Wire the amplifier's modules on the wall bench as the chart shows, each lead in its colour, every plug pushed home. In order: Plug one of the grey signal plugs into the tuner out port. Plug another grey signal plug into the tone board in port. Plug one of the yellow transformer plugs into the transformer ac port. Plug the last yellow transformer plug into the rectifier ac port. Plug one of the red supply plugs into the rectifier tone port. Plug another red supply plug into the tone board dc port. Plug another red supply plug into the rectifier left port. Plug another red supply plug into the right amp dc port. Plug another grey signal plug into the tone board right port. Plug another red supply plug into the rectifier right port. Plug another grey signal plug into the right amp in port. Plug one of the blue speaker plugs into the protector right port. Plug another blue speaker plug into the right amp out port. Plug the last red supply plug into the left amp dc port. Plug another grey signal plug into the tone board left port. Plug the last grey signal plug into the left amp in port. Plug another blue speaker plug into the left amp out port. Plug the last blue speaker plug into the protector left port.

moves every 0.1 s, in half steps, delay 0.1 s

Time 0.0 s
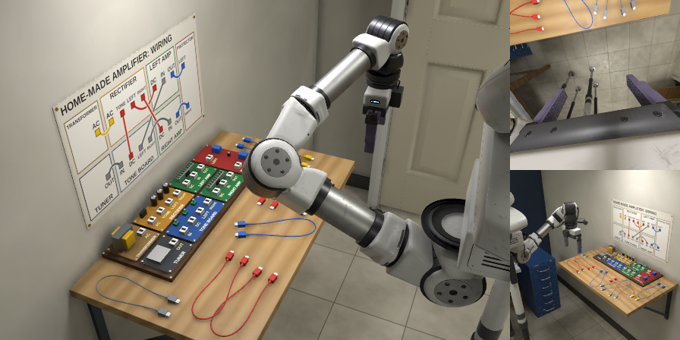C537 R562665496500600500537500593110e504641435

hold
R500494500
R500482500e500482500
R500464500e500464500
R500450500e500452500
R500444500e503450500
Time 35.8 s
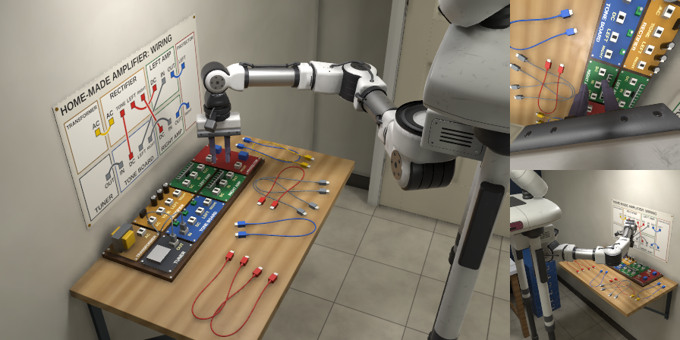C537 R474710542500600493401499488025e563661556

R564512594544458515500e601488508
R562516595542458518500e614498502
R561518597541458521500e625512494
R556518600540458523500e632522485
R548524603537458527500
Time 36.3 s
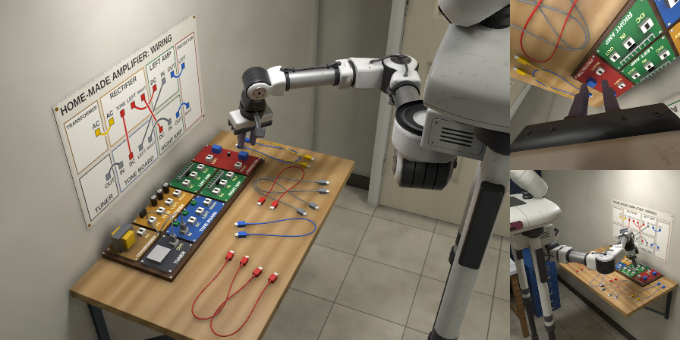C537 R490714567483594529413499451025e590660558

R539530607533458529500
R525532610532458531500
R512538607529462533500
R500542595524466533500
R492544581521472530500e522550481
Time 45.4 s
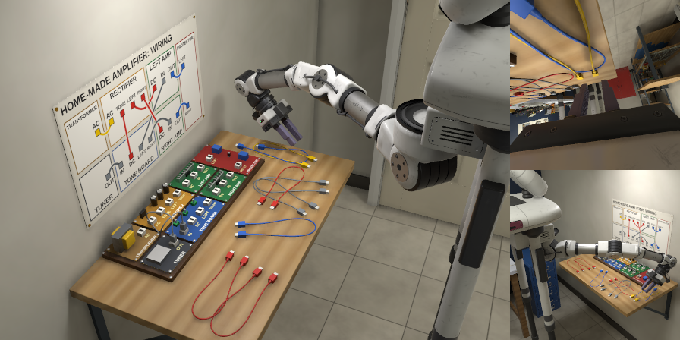C537 R527730591563564457558499582025e545661551

R546526467496502497500e569492525
R543530473496500497500e559502519
R529532482e531508510
R515530489
R506520495
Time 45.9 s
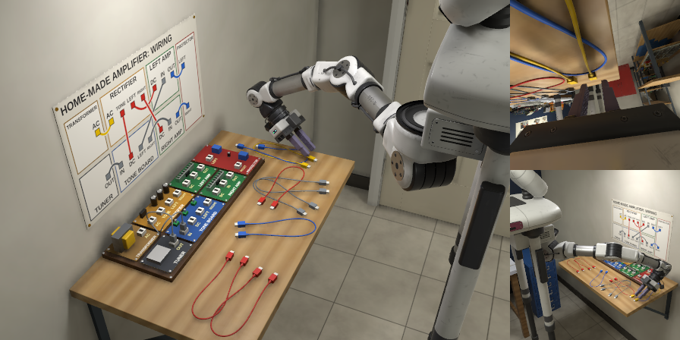C537 R537736584564562455558500581025e557659555

R502510499
R500504500
hold
R500500500500500500475
hold
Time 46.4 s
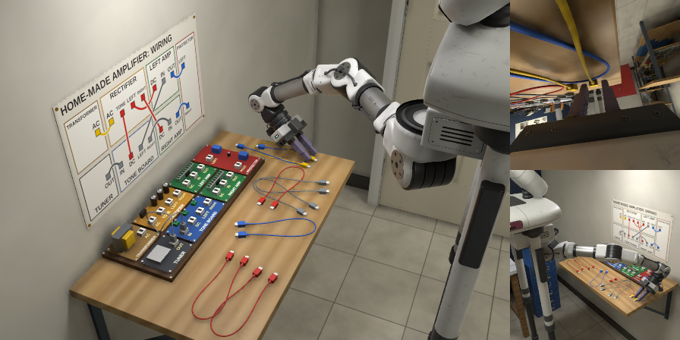C537 R538739584564562454558500581025e558661555

hold
hold
hold
hold
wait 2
R498488501502500504500
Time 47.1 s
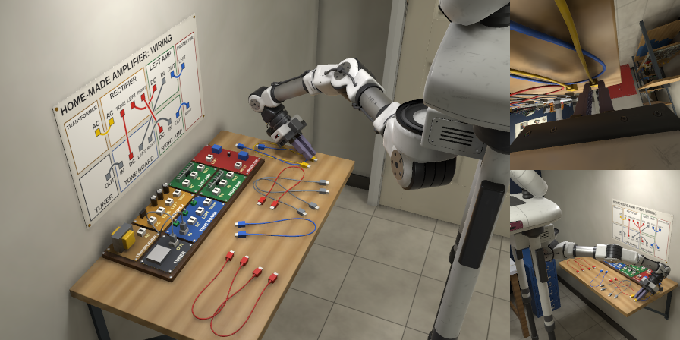C537 R538739584564562454558500581013e558661555

R495474503506498508500
R489452505513490518500
R486434507518484529500e552400498
R481424511520478539500e572396493
R478424515523474544500e592414490
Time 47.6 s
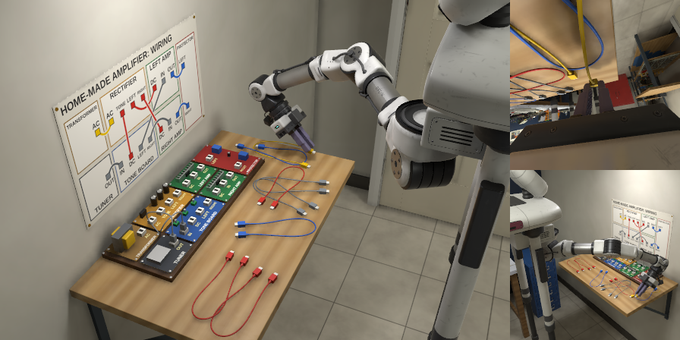C537 R536730585559573464553499585013e565647556

R476428515523472549500e608438489
R477432513519470551500e616464488
R481434511516470552500e621496490
R484432512513468551500e618510487
R487432510511468552500
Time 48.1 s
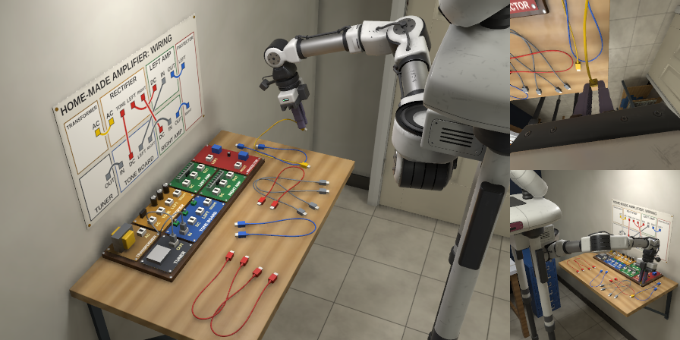C537 R530712588527596492529500596013e592634553

R488430508507468552500
R494428505505468553500
R499424503500468553500
R507414497498466552500e581534471
R514404491495466551500e568540475
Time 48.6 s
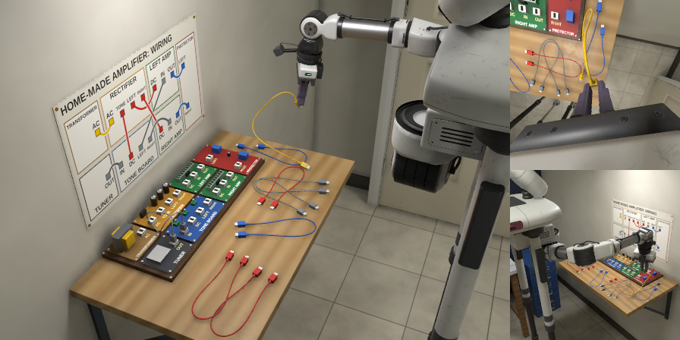C537 R528693590482598500500500600013e618638547

R524396485492466548500e554540479
R533390480489468543500e541534483
R542388476490474531500e528514485
R545390474491478524500e518498487
R546398472493484514500e514486487
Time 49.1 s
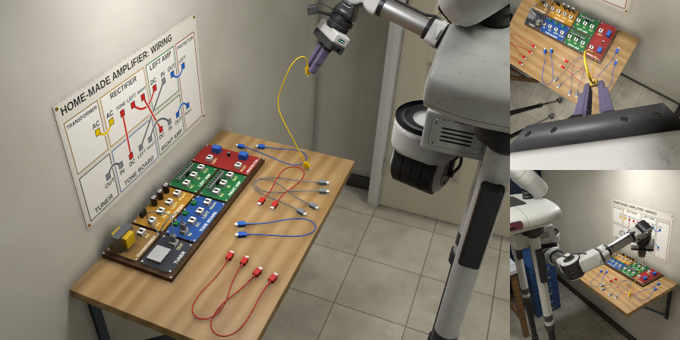C537 R535665586447584484472500596013e632646541

R543410473495488509500e511478486
R533436480497492504500e507476488
R521460488
R508482494
hold
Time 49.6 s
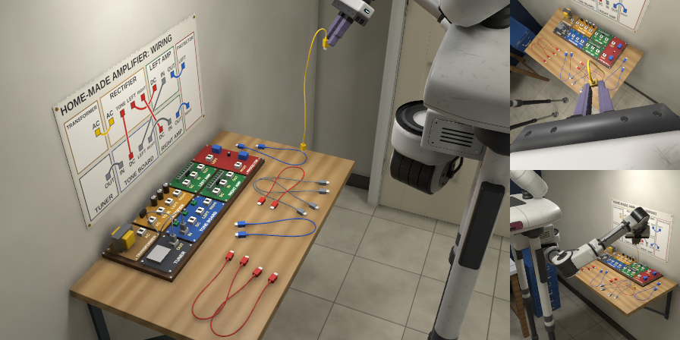C537 R545645580443579477463500593013e635641537

hold
R500500500
hold
hold
hold
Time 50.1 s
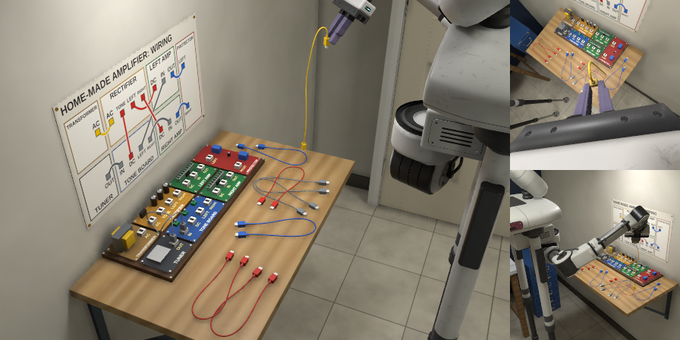C537 R545645580443579476463501593013e635641537

hold
hold
hold
hold
hold
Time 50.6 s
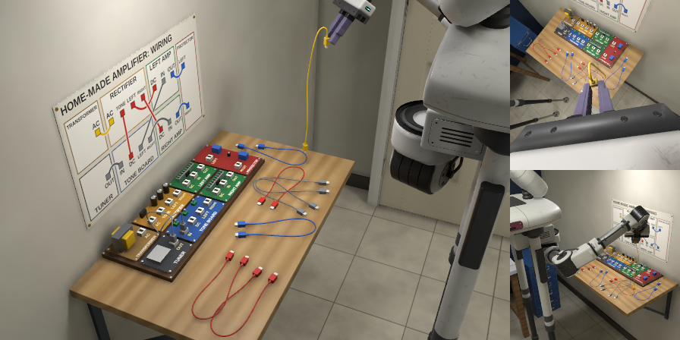C537 R545645580443579476463501593013e635641537

hold
hold
hold
hold
hold
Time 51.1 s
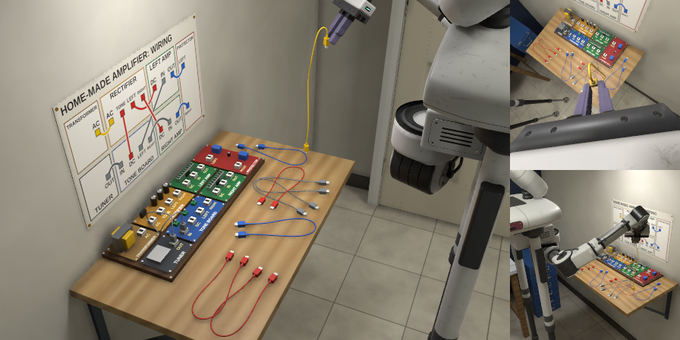C537 R545645580443579476463501593013e635641537

hold
hold
hold
hold
hold
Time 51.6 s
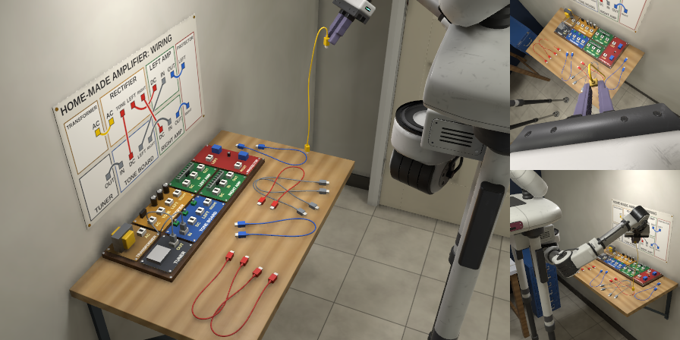C537 R545645580443579476463501593013e635641537

hold
hold
hold
hold
hold
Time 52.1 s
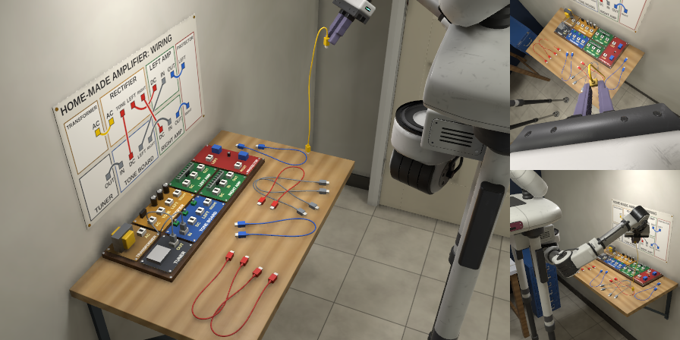C537 R545645580443579476463501593013e635641537

hold
hold
hold
hold
hold
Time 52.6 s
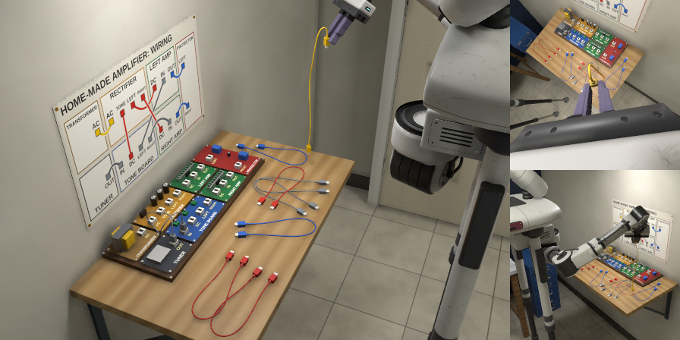C537 R545645580443579476463501593013e635641537

R498500490500498500500
R493500477500496500500
R488500461500496500500
R484500448500494500500e513500490
R477500427498490501500e516498486
R472500407498488501500e516498486
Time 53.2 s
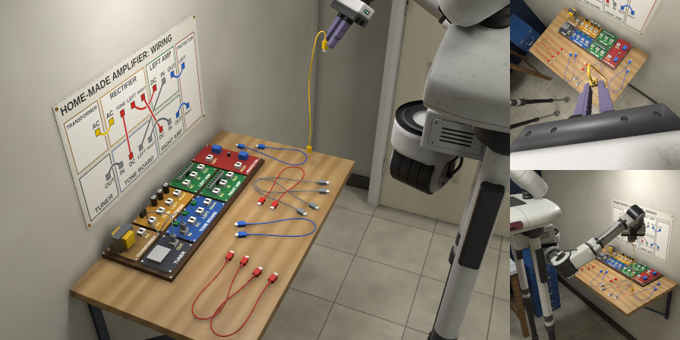C537 R543645572444579475460501592013e636641536

R469500391500488500500e513502490
R466500381500486500500e511500490
R465502377498486501500e506496493
R465504377498484501500e501494497
R466506379500484500500e496492502
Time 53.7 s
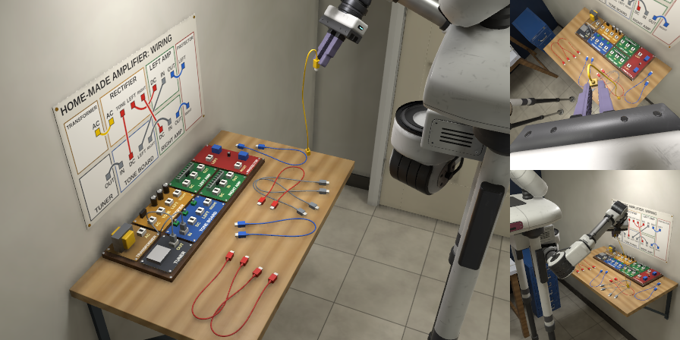C537 R534645545447579469450501587013e639641533

R467508378500484500500e491488504
R467512377498484501500e486486507
R467516377498486501500e481484511
R464524380498486501500e467492524
R461532388498486501500e449506542
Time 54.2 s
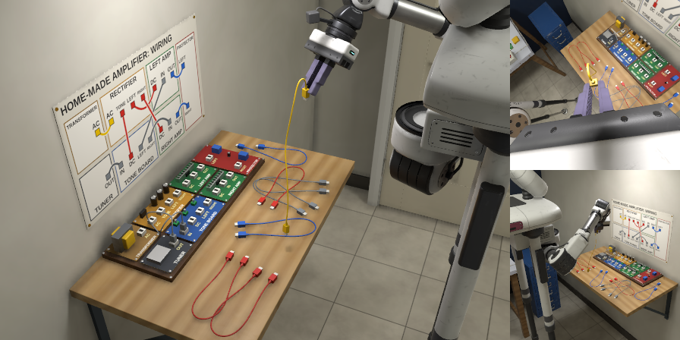C537 R525648513452579462439501579013e637637534

R451552408498484501500e434508548
R437568432498482501500e424502549
R419574467500480500500e408494549
R404568498500480500500e393498550
R391558518502484499500e380498545
